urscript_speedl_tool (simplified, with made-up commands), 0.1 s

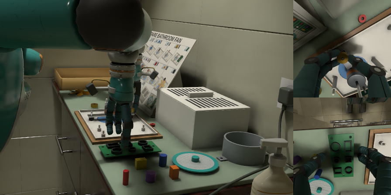R -49 297 770, -1 100 0, -35 0 94, 73, tips 0 -46 145, 12 45 147, -12 45 147. L -35 310 1054, 0 100 0, -22 0 -98, 14, tips 0 20 145, 12 -12 147, -12 -11 146. Base. Camera 362, 1 25 97, 100 -6 0

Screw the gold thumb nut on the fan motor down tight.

right: speedl(in_tool([0.000, 0.000, 0.000, 0.00, 0.00, 0.00]), a=5)
right: rq_move(105)
right: set_thumb([0.000, 0.000, 0.000])
right: set_index([0.000, 0.000, 0.000])
right: set_middle([0.000, 0.000, 0.000])
left: speedl(in_tool([0.002, 0.001, 0.004, -0.03, -0.02, 2.00]), a=5)
left: rq_move(255)
left: set_thumb([0.000, 0.000, 0.000])
left: set_index([0.000, 0.011, -0.002])
left: set_middle([0.000, 0.000, 0.000])
set_base([0.000, 0.000, 0.00])
